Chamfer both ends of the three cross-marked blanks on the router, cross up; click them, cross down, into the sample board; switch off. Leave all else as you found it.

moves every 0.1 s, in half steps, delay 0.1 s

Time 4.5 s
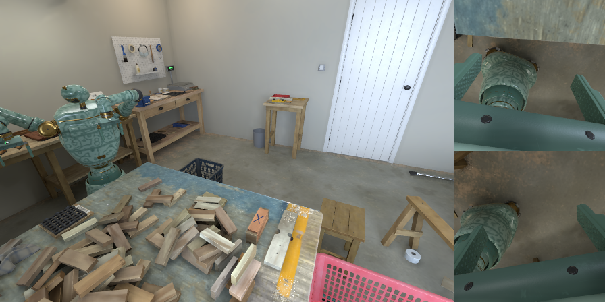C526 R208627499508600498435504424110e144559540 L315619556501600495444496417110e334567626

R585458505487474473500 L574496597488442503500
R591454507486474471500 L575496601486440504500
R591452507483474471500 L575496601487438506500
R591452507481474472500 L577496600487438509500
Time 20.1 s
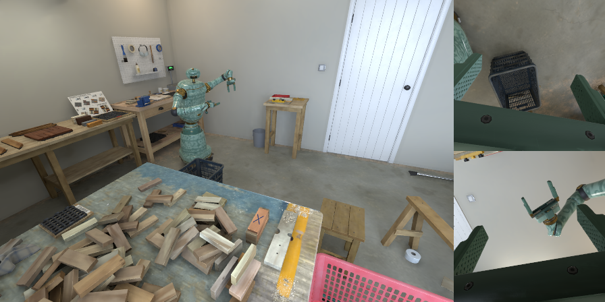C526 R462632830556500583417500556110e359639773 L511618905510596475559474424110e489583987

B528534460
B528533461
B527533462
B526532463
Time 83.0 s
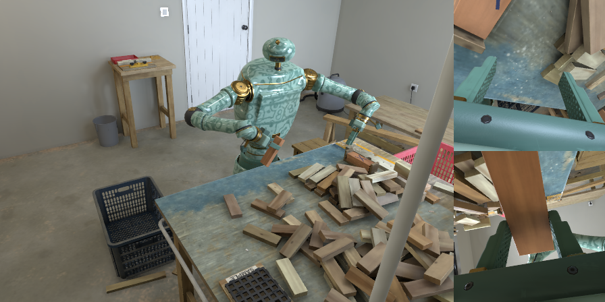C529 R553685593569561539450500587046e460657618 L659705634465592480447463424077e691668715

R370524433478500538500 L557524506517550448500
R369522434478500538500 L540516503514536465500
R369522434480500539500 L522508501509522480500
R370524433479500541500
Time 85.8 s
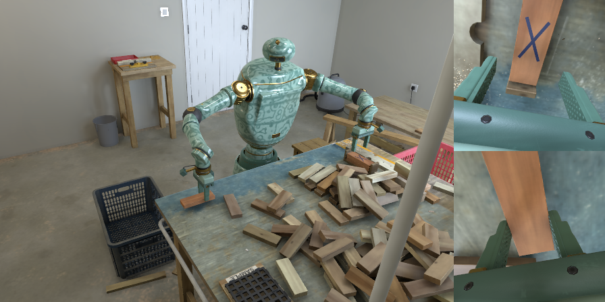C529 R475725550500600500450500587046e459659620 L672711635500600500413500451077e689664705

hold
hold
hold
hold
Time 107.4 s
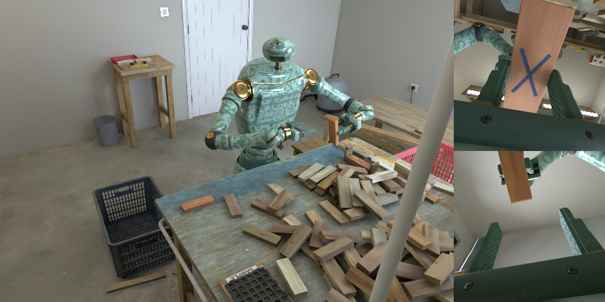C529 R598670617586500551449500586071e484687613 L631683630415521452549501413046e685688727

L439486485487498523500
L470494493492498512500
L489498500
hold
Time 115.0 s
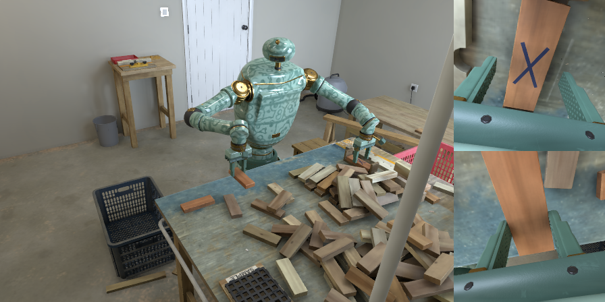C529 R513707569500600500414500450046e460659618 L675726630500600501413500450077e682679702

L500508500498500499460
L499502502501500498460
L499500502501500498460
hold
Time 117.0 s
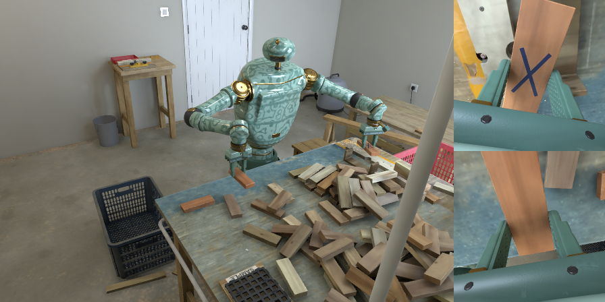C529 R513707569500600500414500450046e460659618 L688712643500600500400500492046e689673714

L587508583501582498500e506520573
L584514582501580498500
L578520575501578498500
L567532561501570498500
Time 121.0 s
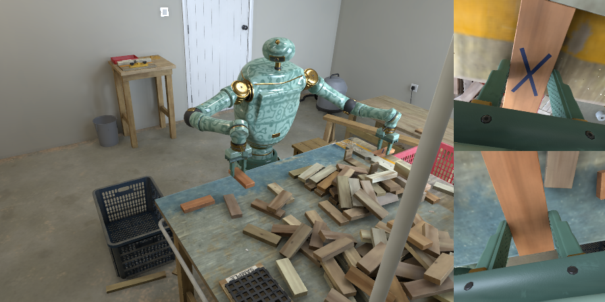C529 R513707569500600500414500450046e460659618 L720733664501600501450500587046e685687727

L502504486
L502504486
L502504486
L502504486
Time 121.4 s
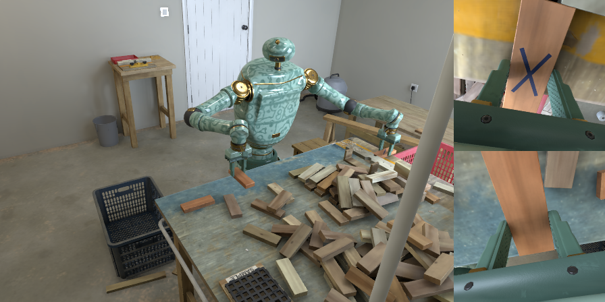C529 R513707569500600500414500450046e460659618 L722733662501600501450500587046e685687724

L502504486
L502504486
L503504484
L503504484
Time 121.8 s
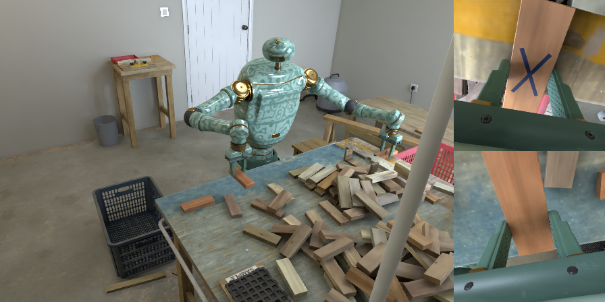C529 R513707569500600500414500450046e460659618 L723733660501600501450500587046e685686721

L502504486
L502504486
L502504486
L503504484
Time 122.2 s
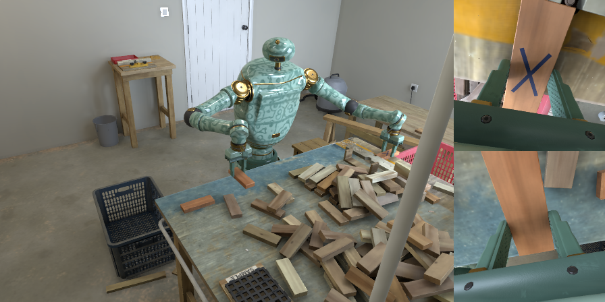C529 R513707569500600500414500450046e460659618 L724733658501600501450500587046e685686718

L503504484
L499504487
hold
hold
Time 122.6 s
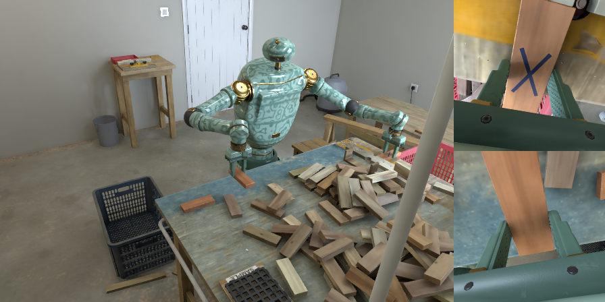C529 R513707569500600500414500450046e460659618 L725733656501600501450500587046e684685715

L500498500500498500500
L505492504499486502500
L509486509499470502500
L507484514499446502500
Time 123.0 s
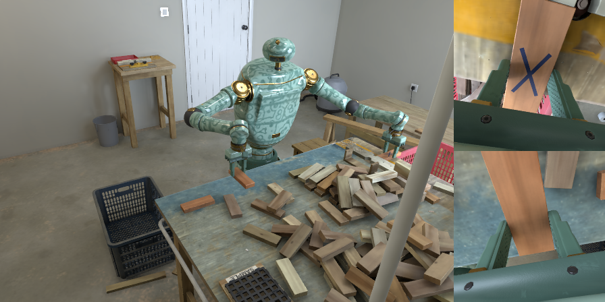C529 R513708569500600500414500450046e460659618 L726732656500600501447500585046e685685715

L501486518500424500500
L497488521500412500500
L495490522500408500500
L493490521499404502500
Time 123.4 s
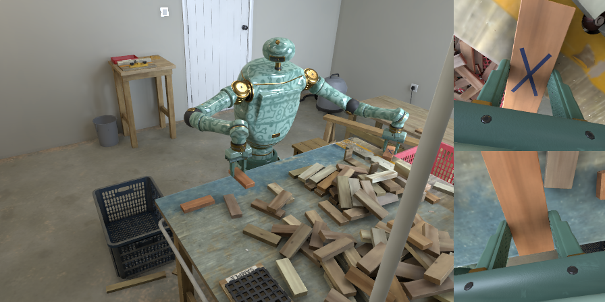C529 R513707569500600500414500450046e460659618 L726730659500600500412500548046e686684719

L492492518499404502500
L492494518499406502500
L492494518499406502500
L489496519501404503500e503500523
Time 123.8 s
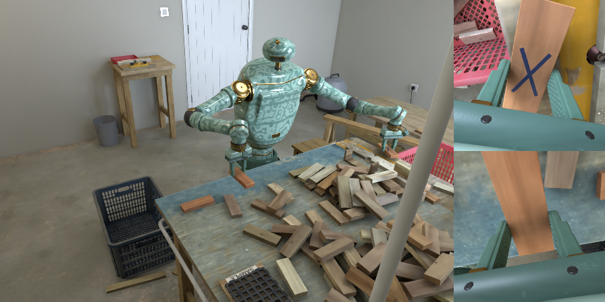C529 R513707569500600500414500450046e460659618 L725728663500600500402500480046e687683725

L490498517502404501500
L489502515500404500500
L486504516500404500500
L486504516499406502500
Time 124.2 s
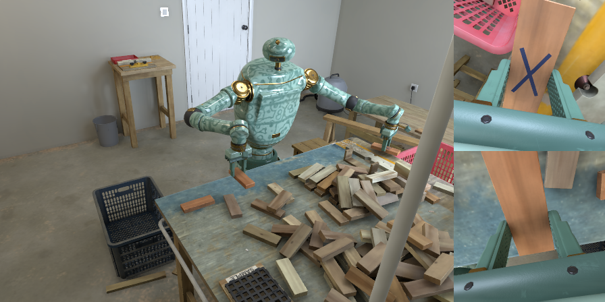C529 R513707569500600500414500450046e460659618 L723728667500600500439500421046e688683730

L489504515499406502500
L487506514502406501500e501498518
L484506515502408501500
L486508511500422500500
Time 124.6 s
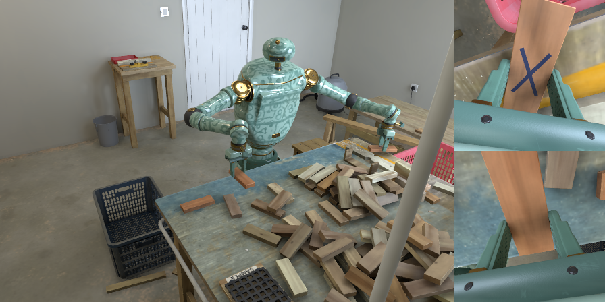C529 R513707569500600500414500450046e460659618 L720730670500600501504501400046e689681735

L488510508500438500500
L488514501500462500500
L488514497500482500500
L491508496500492500500
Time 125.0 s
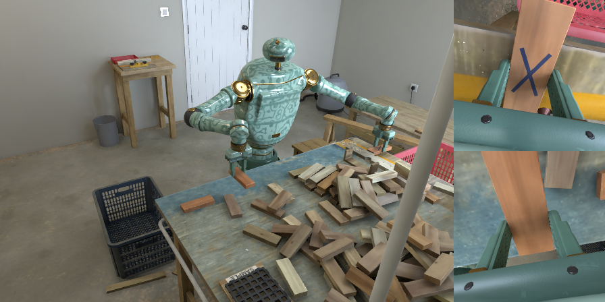C529 R513707569500600500414500450046e460659618 L717732671500600501548501412046e689681737

L496504500500498500500
hold
hold
hold
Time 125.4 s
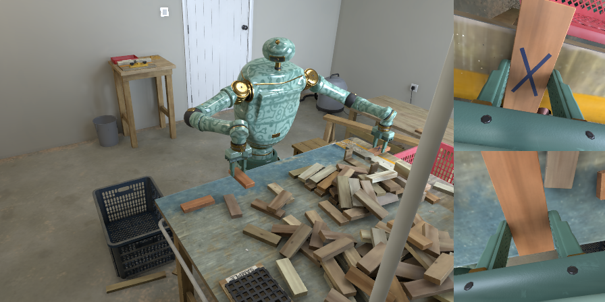C529 R513707569500600500414500450046e460659618 L716733671499600500551501414046e689681738

L497504497
L496506494
L498506490
L500506489
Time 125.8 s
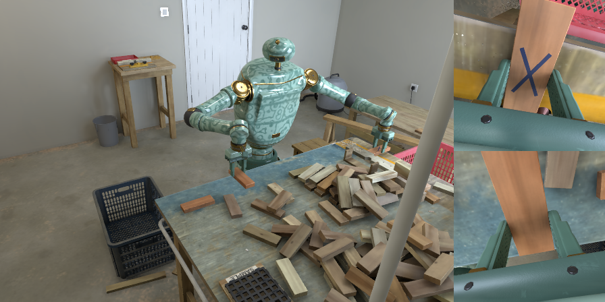C529 R513707569500600500414500449046e460659618 L716733670499600501551501414046e689681737

L502506486
L504506486497498501500
L504506486
L502506486
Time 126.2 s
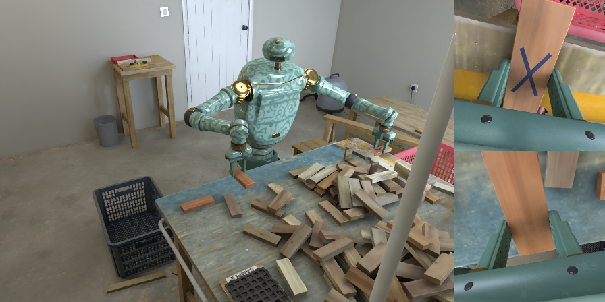C529 R513707569500600500414500449046e460659618 L717733669500600501551501414046e689682735

L502506486
L502506486
L502506486
L503506484
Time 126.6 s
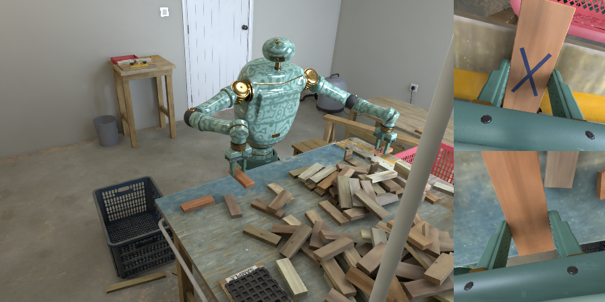C529 R513707569500600500414500450046e460659618 L718733667499600501550501414046e689682732

L503506484
L503506484
L502506486
L502506486
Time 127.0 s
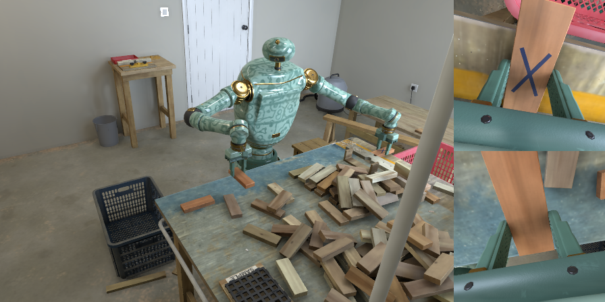C529 R513707569500600500414500450046e460659618 L719733664499600501550501414046e688682729

L503506484
L503506484
L502506486
L502506486
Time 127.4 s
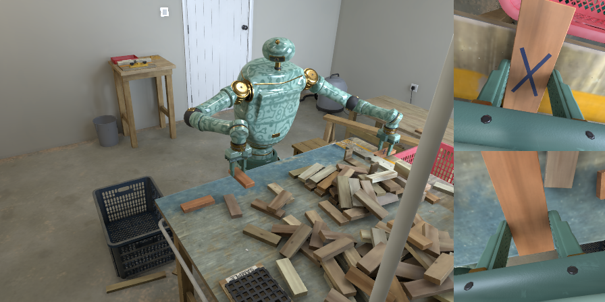C529 R513707569500600500414500450046e460659618 L721733662500600501550501414046e688682726

L503506484
L503506484
L502506486
L502506486
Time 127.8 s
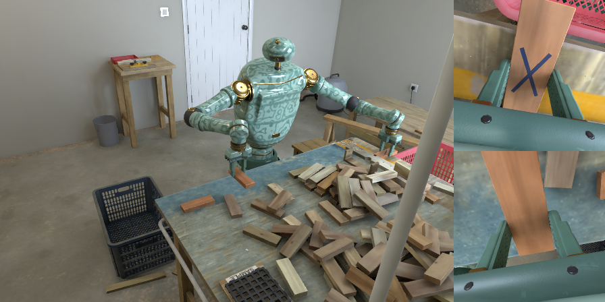C529 R513707569500600500414500450046e460659618 L722733660499600501550501414046e688682723

L503506484
L503506484
L502506486
L502506486
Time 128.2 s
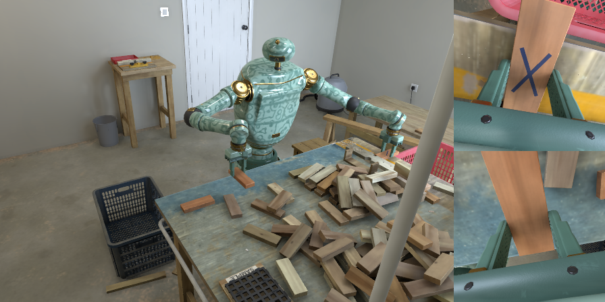C529 R513707569500600500414500450046e460659618 L723733658499600501551501414046e687682720

L503506484
L503506484
hold
hold
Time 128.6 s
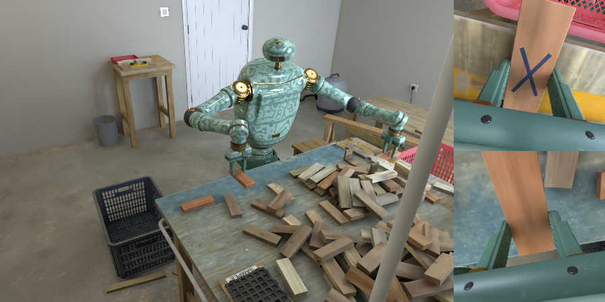C529 R513707569500600500414500450046e460659618 L724733656499600501551501414046e687681717

hold
hold
hold
hold
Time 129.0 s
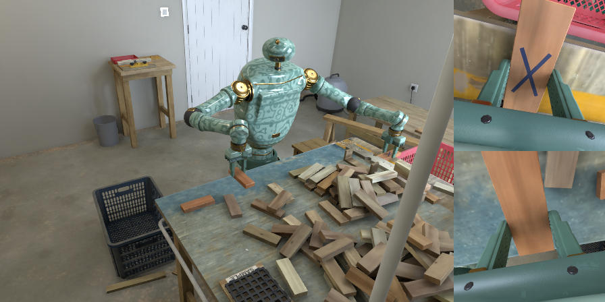C529 R513707569500600500414500450046e460659618 L724733656499600501551501414046e687681717

hold
hold
hold
hold
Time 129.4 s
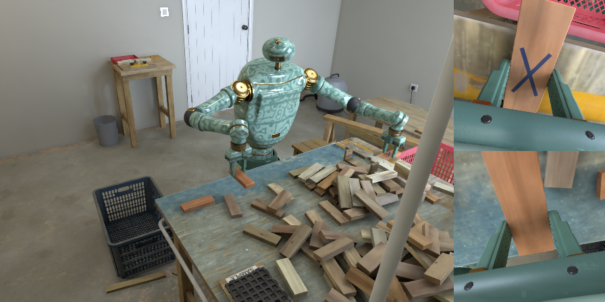C529 R513707569500600500414500450046e460659618 L724733656499600501551501414046e687681717

hold
hold
hold
hold
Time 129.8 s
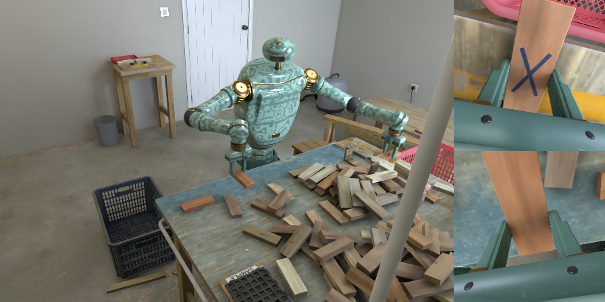C529 R513707569500600500414500450046e460659618 L724733656499600501551501414046e687681717

hold
hold
hold
hold
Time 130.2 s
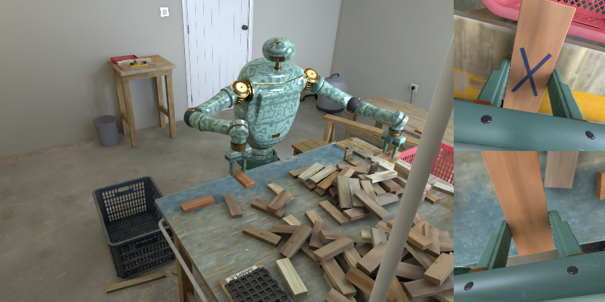C529 R513707569500600500414500450046e460659618 L724733656499600501551501414046e687681717

hold
hold
hold
hold
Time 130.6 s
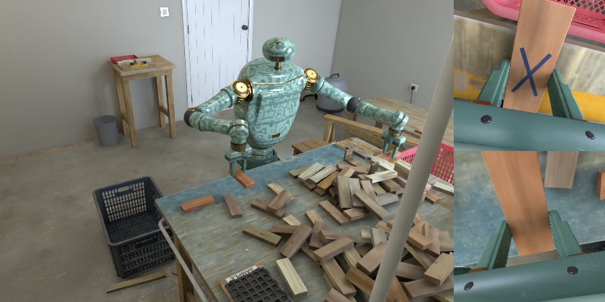C529 R513707569500600500414500450046e460659618 L724733656499600501551501414046e687681717

hold
hold
hold
hold
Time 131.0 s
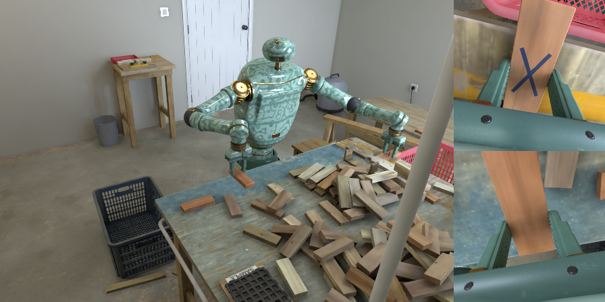C529 R513707569500600500414500450046e460659618 L724733656499600501551501414046e687681717

hold
hold
hold
hold
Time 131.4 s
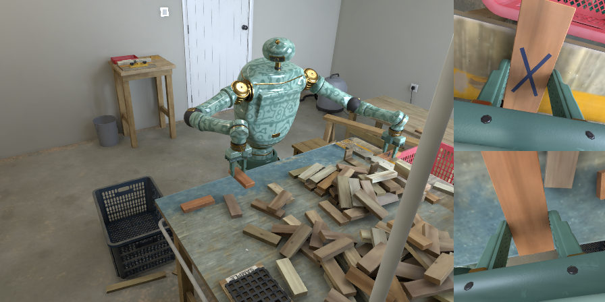C529 R513707569500600500414500450046e460659618 L725733656499600501551501414046e687681717

hold
hold
hold
hold
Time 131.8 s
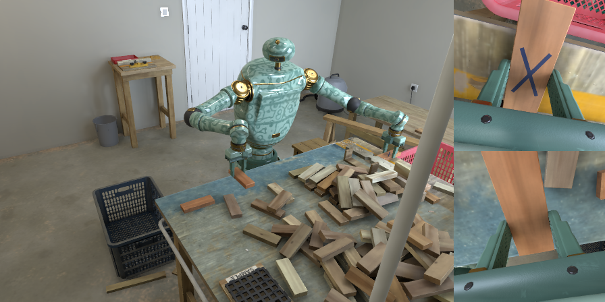C529 R513707569500600500414500450046e460659618 L725733656500600501551501414046e687681717

hold
hold
hold
hold
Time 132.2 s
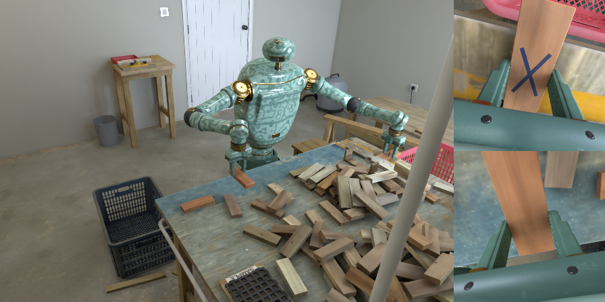C529 R513707569500600500414500450046e460659618 L725733656500600501551501414046e687681717

hold
hold
hold
hold
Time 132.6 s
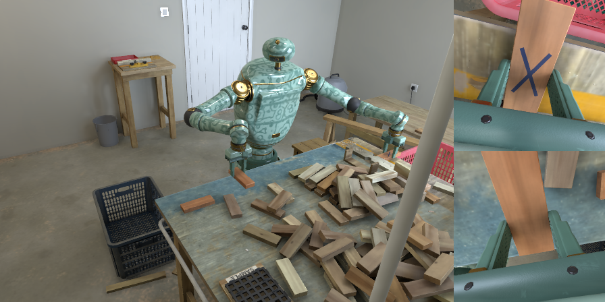C529 R513707569500600500414500450046e460659618 L725733656500600501551501414046e687681717

hold
L501486498499500502500
L504464502
L497440503498500505500
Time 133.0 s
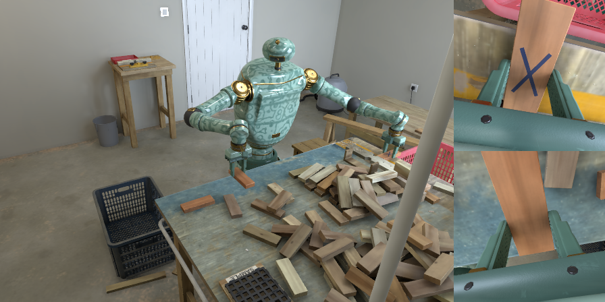C529 R513707569500600500414500450046e460659618 L725732655499600501551501414046e687681717

L483426503495500511500
L466412502490502517500
L450402499488502521500
L428402500486502527500
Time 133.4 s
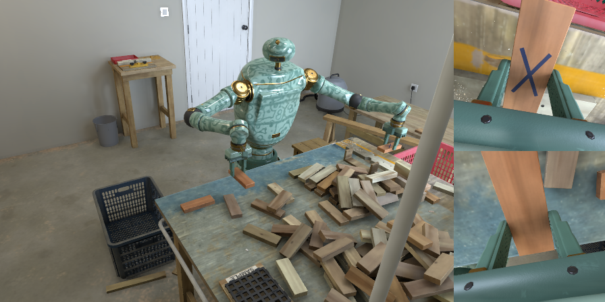C529 R513707569500600500414500450046e460659618 L721717655492600496551500414046e690675720

L409410503483502532500e520458544
L388426509482502536500
L373440513481502537500
L368454515483502538500
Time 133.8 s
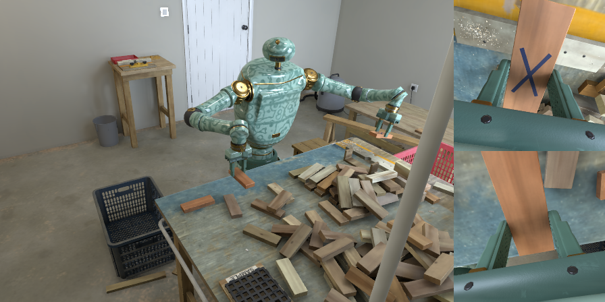C529 R513707569500600500414500450046e460659618 L703699655473595484550500414046e694668730

L375464514484502536500
L405474512488502527500
L437482509492502518500
L467490505495500511500
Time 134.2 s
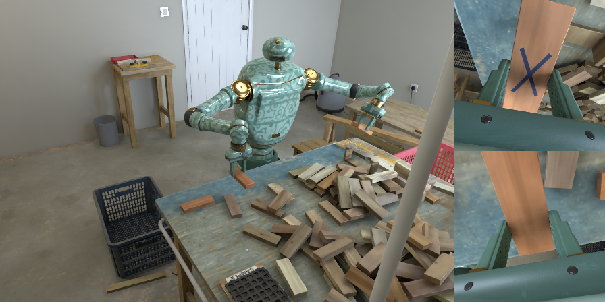C529 R513707569500600500414500450046e460659618 L678691657452584473550501413046e694668740

L488496503
Le498508499
hold
hold
